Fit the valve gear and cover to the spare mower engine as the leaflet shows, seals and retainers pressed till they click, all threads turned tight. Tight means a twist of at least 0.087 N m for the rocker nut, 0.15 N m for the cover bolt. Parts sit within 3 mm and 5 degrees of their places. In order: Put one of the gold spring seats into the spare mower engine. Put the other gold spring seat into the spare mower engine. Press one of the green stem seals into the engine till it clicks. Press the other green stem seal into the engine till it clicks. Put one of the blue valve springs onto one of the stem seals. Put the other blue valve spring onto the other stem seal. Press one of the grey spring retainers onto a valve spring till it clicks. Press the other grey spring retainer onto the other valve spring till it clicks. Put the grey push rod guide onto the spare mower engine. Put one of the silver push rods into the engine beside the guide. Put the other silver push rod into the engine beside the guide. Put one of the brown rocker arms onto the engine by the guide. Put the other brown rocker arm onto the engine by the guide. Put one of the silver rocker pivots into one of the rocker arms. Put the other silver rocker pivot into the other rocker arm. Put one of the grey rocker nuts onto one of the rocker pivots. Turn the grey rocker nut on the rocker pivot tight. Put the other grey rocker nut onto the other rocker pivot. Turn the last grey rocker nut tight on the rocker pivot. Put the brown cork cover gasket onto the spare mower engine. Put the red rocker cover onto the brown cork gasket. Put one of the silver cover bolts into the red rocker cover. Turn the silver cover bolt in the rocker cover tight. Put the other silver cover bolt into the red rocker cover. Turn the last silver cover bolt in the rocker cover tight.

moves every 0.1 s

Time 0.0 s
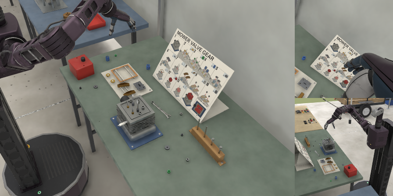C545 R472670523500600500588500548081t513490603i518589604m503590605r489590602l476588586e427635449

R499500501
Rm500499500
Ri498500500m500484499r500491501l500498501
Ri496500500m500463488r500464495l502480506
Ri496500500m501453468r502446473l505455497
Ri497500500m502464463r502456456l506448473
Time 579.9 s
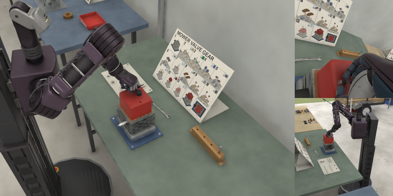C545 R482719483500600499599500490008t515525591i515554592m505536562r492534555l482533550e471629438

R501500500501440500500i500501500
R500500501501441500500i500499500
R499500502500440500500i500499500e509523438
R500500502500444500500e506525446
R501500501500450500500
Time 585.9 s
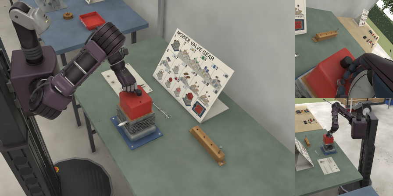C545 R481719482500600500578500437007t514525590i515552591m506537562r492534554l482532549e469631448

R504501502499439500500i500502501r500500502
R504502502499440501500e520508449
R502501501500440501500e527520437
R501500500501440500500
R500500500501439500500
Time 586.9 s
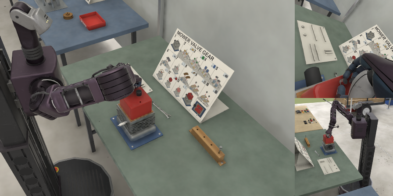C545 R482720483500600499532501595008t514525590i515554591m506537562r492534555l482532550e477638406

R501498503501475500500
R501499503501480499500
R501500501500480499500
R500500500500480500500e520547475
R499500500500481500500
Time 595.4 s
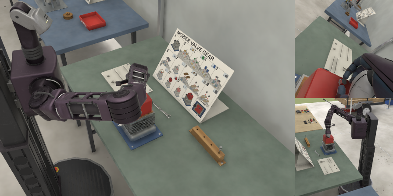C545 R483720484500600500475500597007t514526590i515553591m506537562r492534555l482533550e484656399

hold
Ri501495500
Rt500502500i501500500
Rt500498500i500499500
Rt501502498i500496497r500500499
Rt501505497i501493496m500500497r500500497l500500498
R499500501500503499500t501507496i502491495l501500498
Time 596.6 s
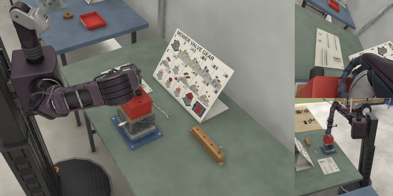C545 R483720484500600500510500600001t514530590i517549592m506537557r492534551l483533546e479643403

R498500499500530500500e505513494
R499500499501532500500m500500498r500500498l500500498
R499500499500539500500
R499500500500547499500m500501498r500501498l500501499
R499499500500553499500e506493539
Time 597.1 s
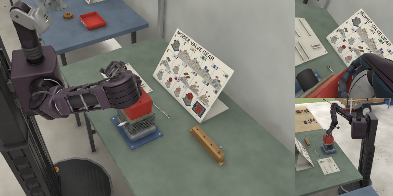C545 R483720483499600499564501576001t514530590i516549592m506537554r492534548l482533544e482647405

R499499500501556499500e500481553
R498499500500556500500e486464566
R498499500500555499500r499501499l500501499e477461569
R499499500499555499500e472467566
R499499500499556500500e471476559
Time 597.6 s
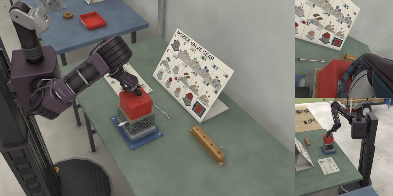C545 R482720483500600500599500485002t514529590i516548592m506538553r491535547l482535543e475633434

R499499500500555500500e473484551
R499499501500556500500e489501537
R499500500500556500500
R499501500500555501500e498510523
R499500500500555500500e489503526
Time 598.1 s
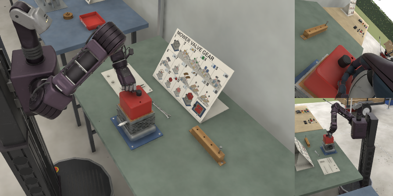C545 R482720483500600500547500412002t513528590i516547591m506538553r491535547l482535543e469633452

R499500501500554500500t503508496i501495497r500501500e486500525
R499500501501539500500t501503499i500498499e490500517
R500499501501518501500t500499500i500501500r500499500
R500500500501505501500t500497500i500503500r500499500
R500500500t500496500i500504500
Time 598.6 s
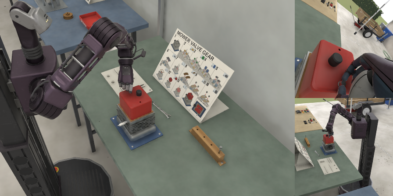C545 R482720483500600500505500400006t513526590i516549591m506538553r491535547l482535543e465633459

hold
Rt500498500
Rt501501500i499503500m500499503r500500502l500499501
R499500501500499500500m500500505r500499503l500498505
R499500500499484500500m500500505r500499506l500499504e503500494
R500500499499464500500m500500505e508500485
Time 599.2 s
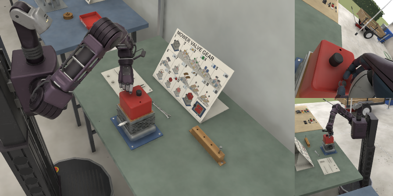C545 R482720483500600500512500401009t514525590i515553591m506538557r492534550l482533546e466633458

R500499499500450500500m500499504l500500501e513500476
R500499500500446500500m500499504r500500502l500500501e513499473
R500499501500445500500r500500502e502490478
R501500501500445500500l501500501e494484479
R504501502500446500500i500502501l501500501e501489472
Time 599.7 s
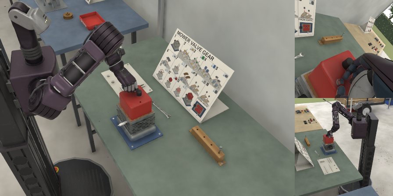C545 R481719483501600500584499446007t514525590i515552591m506536562r492533555l482533548e468630447

R504502501500446501500e510498461
R503501500500446501500i499503501l500500501e521510449
R501500500500445500500i499501500
R500500501500446500500
R500500501500447500500i500499500l500500501e511518443
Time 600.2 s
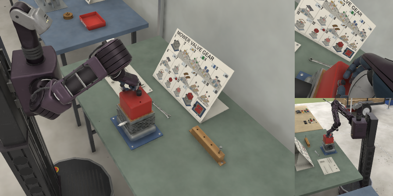C545 R483720483500600500597500526008t514525590i514555592m506536562r492534555l482533549e476633425

R500500501500462500500e509518455
R501500500501482500500
hold
hold
hold
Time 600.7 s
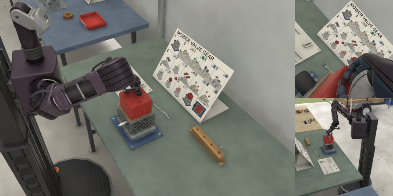C545 R483720483500600500576499565008t514525590i515554592m506536562r492534555l482533550e478637413

R499500501499494500500
R499500502499489501500t501504500i501495500e502505490
R500500502500490501500
Rt500504500i500495500
Rt500498500i501495500
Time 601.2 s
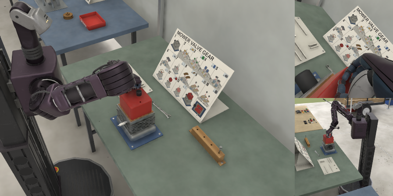C545 R483720483499600500569500572003t515528591i515550592m506536562r492534555l482533550e478639410

Ri501495500
Rt500499499i500498499
Rt500504498i500496497m500500499r500500499l501500499
R498500500t501508497i501494495m500500497r500500497l500500498
R498500500500504499500t501508497i502492495l501500498
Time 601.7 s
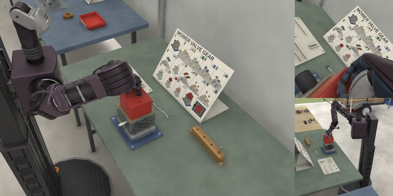C545 R483720484499600500569500573002t515527590i515547592m506537561r492534554l482533549e479639410

R498500500499522500500t501508497i502491495m500500497l501500498
R498499500499543500500m500500497r500500498l501500498e501493538
R497500500499556500500r500500498e496487555
R497500500500560499500m500500497r500500498l500500498e487480563
R497500500500560499500r500500498l500500498e479479564
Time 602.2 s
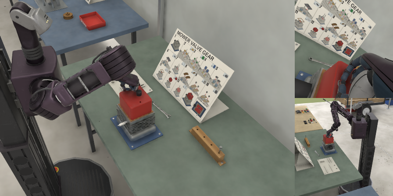C545 R483720483499600500599501514002t514528590i517547592m506537556r492533551l483533546e477635428

R498500501499559499500e476483559
R498499501499560499500m500500498r500501498l500500498e479492551
R498499502500560499500
R498500502500560500500e496509530
R498501501500557500500t503505498i500493496m500501499l500501500e494507526
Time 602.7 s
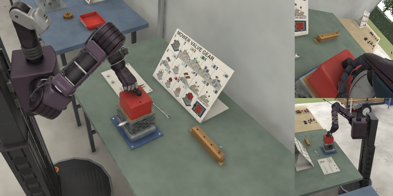C545 R482719483500600500572500431000t513529590i517547592m506537554r492534548l482533544e469632450

R499501501500538500500t500501500i500498499m500501500l500501500
R499500501500517500500t499499500i500502501m500500501l500500501e495500509
Rt500496500i501504500
Rt500494500i500506500l500499500
Rt501494501i499508500m500499504r500500503l500500501
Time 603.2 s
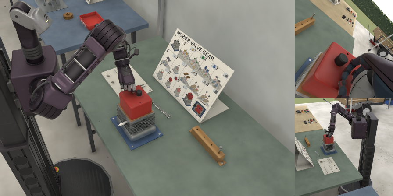C545 R482720483500600500536500407007t512525590i517550592m506537554r492534548l482534544e468633455

Rt501499501i498505500m500500505l500500503
Rt502501500m500500505
R499500500500496500500m499500504r500501503
R499500500500477500500t501501500i499500499m499500503r500500503l500500501e507501488
R500500500500456500500r500500503l500500501e511500477
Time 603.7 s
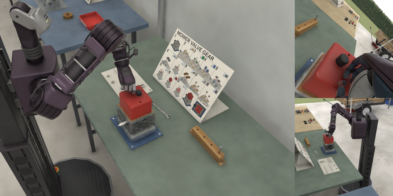C545 R482720483500600500540500408010t514523590i515555592m505536561r492535552l482534547e468633454

R501500500500443500500l500500501e501489476
R502500500500439500500r500499502l501499503
R505501502500438501500m500500501
R505502501500442502500r500500501e519505451
R502501500500461501500e518510461
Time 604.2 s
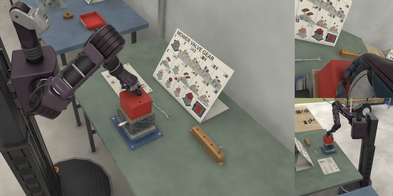C545 R482720483500600499599500488009t514524591i515555591m505536562r492533556l482533550e471630438

R499500500501482500500
hold
R498500502500500500500
hold
R500500499
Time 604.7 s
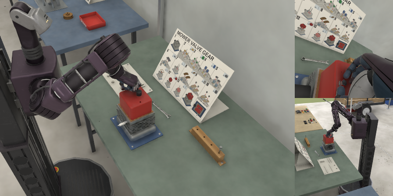C545 R482720483500600500600500504010t514524591i515555591m505536562r492534556l482533550e474632433

hold
R500499500500495500500
R500499501500486500500
R500500501500484500500t500505500i500495500
hold
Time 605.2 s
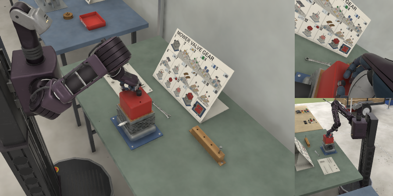C545 R483720483500600500598500517008t514525591i515554591m505536562r492534556l482533550e475632429

R499500501500497500500
Rt500497500i500495500
R500500501i500495500
Ri501495500
Ri501495500
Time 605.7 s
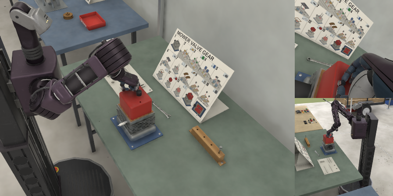C545 R483720483500600500598500520005t514524591i515547592m505536562r492534556l482533550e475632428

Rt500501499i500499499
Rt501505498i501496497m500500499r500500499l500500499
Rm500500498r500500498l500500498
Rt501505499i501496498
Rt500505499i500495498m500500498r500500498
R499500501500507500500t500506498i500494497m500500498r500500498l500501499
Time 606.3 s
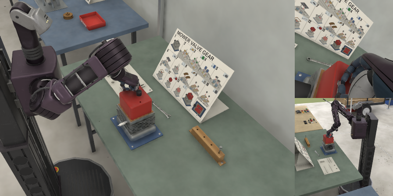C545 R483720483500600500598500520002t515527590i516546591m505536560r492534554l482533549e475632428

R498500501500520500500t501506497i501493496l500501499
R498500501500530500500t501507497i502492496l500501499e495497528
R498500501500533500500t502508497i502491496m500500499r500501499l500500499
R498500501500531499500t502509496i501490495e491496528
R498500501500528500500e486493527
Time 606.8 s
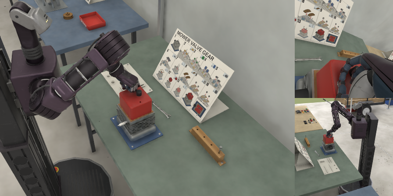C545 R482720483500600500597500477000t513527590i520545592m505536558r492535552l482533547e473631439

R499500501500526500500t503511495i497489493m500501499r499500499l500500499
R499500501500525500500t505512495i499488493e489496521
R498500500500523500500t506512494i500487491m500501498r500500498l500501499
R498500500500521500500t506513494l500501499e500505511
R498501500500517500500t506514493i503486490
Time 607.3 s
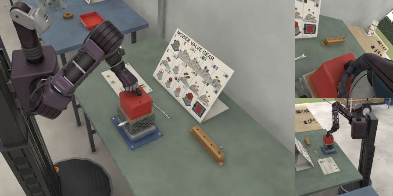C545 R482719483500600500582500443002t512527591i516546593m505537557r492535550l482534546e468630448

Rt506514492
Rt503508497i502492496
Rt499500500i500500501
Rt499498500i499502500
Rt499495500i498505500
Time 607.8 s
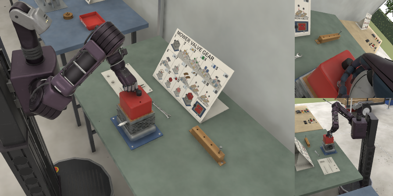C545 R482719483500600500575500434003t511527591i516546593m505537556r492535550l482534545e469631449

Rt501492501i499511499m500500502r500500502l500500501
Rt502495500i499511499m500499503r500499504
Rt503500500i499510499m500499504
Rt502503499i499508499m500499503r500499503l500500501
Ri499507500m500500503l501498503
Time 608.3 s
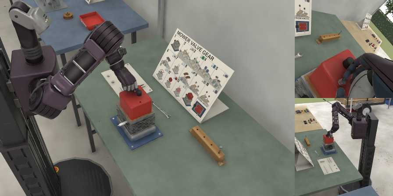C545 R481719483500600500575499434011t514522591i515553590m505536559r492534553l481534546e469631449

Ri499507501r500500502
Ri499507502l501499503
Rm500500501
Ri499507503
hold
R506502497
R508502496501497501500i499506502
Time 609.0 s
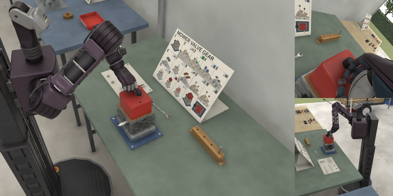C545 R481719483501600499575499434009t514524590i515554591m505536562r492534556l482533550e469631450

R508503496501485501500e500495489
R508503496501470501500i499507503e499492483
R509503498501460502500e501492476
R509504499500461502500t501505500i500500502e511500469
R507504499500473502500i500497501e512504474
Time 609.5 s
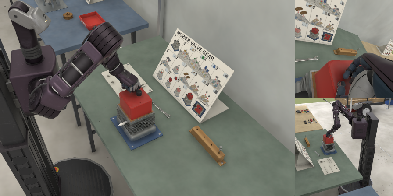C545 R483719483501600500596499472008t514525590i515554592m505536562r492534556l482533550e469628442

Ri500494499
Rt500498500i501494499
Ri501494500
Ri501495500
Ri501495500
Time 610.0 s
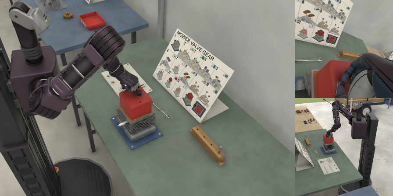C545 R483719483500600500598500482004t515524591i516545592m505535560r492534556l482533550e470629439

Rt500506498i501496497
Rt501515493i502489491m500502500r500500498l500500498
Rt503522488i504483485m500501499
R502503500500501501500t503522487i504481484m500500498r500500497
R502502499500512501500t503523486i505480483m500500497l501500498
R502502499500525501500r500500498
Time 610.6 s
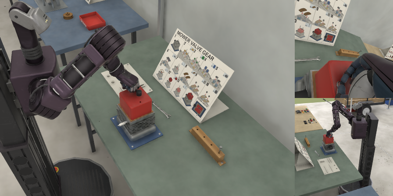C545 R483719482500600500596500473001t514526590i516544592m505535557r492534553l483533548e470629440

R501502500500532501500m500500497r500500498l501500498
R501503500500532500500i505480483m500500498r500500498l500500498e495502521
R501503499500530500500
R501503499500528500500t506523484m500501499r500500498l500500498e503509512
R501504499500525501500e510514505
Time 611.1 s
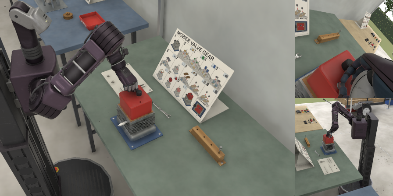C545 R482719483500600500571500429001t510527591i516545593m505536554r492533550l483533545e469631448

R502504499500524501500e507511506
R502503500500522500500t508523484m500501499r499501498l500501499e501505510
R502503500500520500500e497502511
R502503500500513500500
Rt508518489i504484487
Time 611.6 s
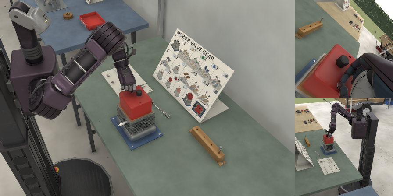C545 R482719482499600501547501412001t509527591i516544592m505537553r491534548l482534544e469633452

Rt503507497i501494496
Rt500499500i500501500r500500501
R503503500500500500500t500496500i500503500
Rt500494500i499506501
Rt504492500i499512500m500499504r500500503l500500501
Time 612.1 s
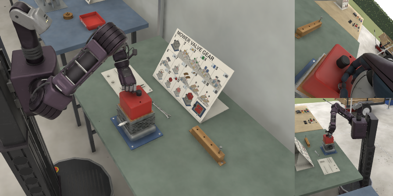C545 R483720482499600501546501411008t508523591i515548592m505537553r492534549l482534544e470633452

Rt506494500i499509499m500500505r500500503l500499504
Rt505499500i499508500m500500505
Rt503504500i499504500m500500505r500500502
Rt501505499m500500504r500500502
Rt501504500l500500501
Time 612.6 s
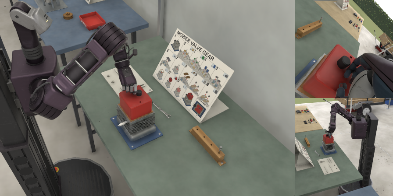C545 R483720482499600501546501411012t514522590i514557591m505536562r492534553l482533548e470633452

Rr500500502l500500501
Ri500499500m500500501l500500501
Rr500500502l500500501
R500500500t500502499l500500501
Ri500498500l501500501
R501501499
Rt500503499
Rt501503499
Ri501498500
Rt501507497i501494498m500500498r500500498l500500498
Rt501510496i501492496m500500497
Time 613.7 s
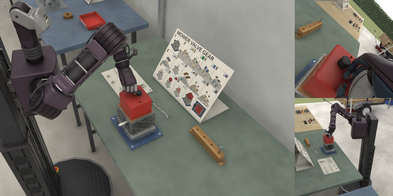C545 R483720482499600501546501411010t514523590i515553591m505536562r492534555l482533549e470634452

Rt501509497i501494498m500500498
Rt501505498i500501500m499500500l500500501
R501498497t501500500i499507503m500500502r500500502
R501496497t500499500i498508503
R501494498t500499500m500500502l500500501e496494499
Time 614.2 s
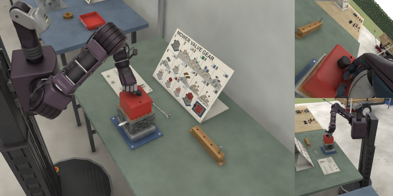C545 R483720482499600501546501411010t514523591i515554591m505536561r492534555l482533549e470633452

R500491499l500500501e493492499
R499487500e491490499
R499484500e490488497
R499486500e491489498
R499492500
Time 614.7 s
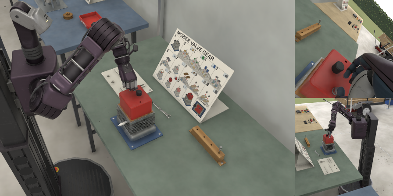C545 R483714482499600501546501411011t514523591i514556592m505536563r492534556l482533550e466628451

hold
hold
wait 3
R498500501
hold
hold
